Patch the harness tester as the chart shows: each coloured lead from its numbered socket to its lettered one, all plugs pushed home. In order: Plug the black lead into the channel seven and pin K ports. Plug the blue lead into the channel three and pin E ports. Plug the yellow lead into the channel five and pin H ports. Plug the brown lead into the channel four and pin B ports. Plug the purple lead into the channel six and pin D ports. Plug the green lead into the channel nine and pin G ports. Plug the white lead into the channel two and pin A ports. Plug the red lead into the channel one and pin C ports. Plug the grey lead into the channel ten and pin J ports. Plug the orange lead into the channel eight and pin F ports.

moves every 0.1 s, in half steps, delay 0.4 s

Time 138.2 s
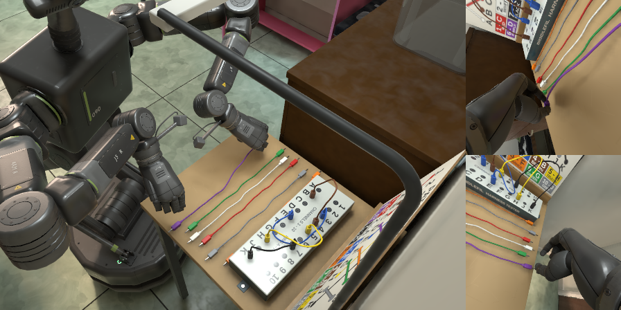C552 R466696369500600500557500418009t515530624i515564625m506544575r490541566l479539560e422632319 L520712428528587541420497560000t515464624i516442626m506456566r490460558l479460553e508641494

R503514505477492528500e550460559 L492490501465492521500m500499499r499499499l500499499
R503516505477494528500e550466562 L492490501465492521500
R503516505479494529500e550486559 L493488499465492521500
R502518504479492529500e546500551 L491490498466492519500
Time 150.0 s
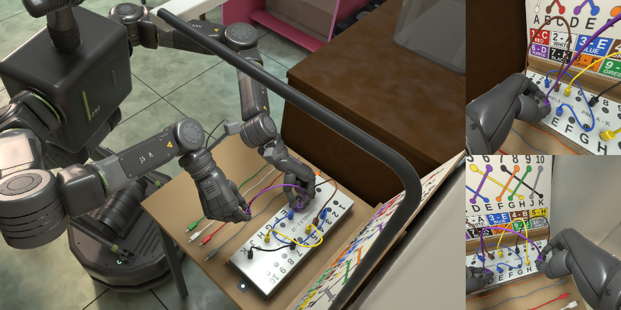C552 R509681354552585509518500402001t515536624i516558625m507545563r490543556l478542551e424623323 L544706374502585447400501497000t516463624i517443626m506455563r490457556l478458551e507659477

L499494502
hold
Lt503477491i503523490l501500500
Lt502485495i502515494
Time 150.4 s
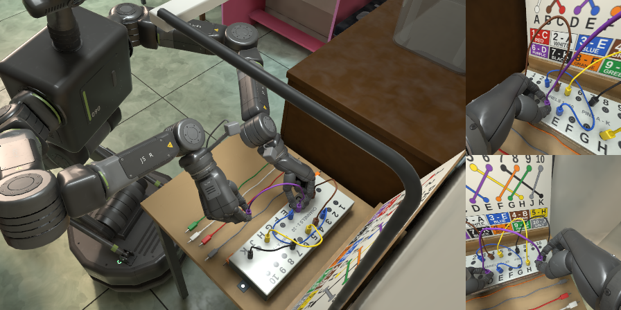C552 R509682354552585509518500402001t515536624i516558625m507545563r490543556l478542551e424623323 L544706374502585447400500497000t516463624i517443626m506455563r490457556l478458551e507659477

Lt502488496i501512495
Li500513495
L499496502
Lt502492498i501509498
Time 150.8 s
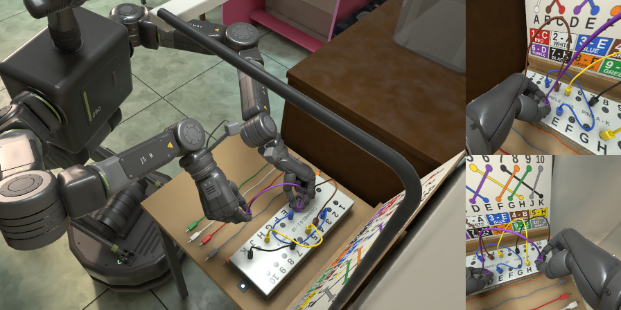C552 R509681354552585509518500402001t515536624i516558625m507545563r490543556l478542551e424623323 L544706374502585448400500497000t516463624i517443626m506455563r490457556l478458551e507658477

L499496502500498500500t500498500i500502500
Lt500501500i500499500
Lt500501499i500499499
Lt500502499i500498499
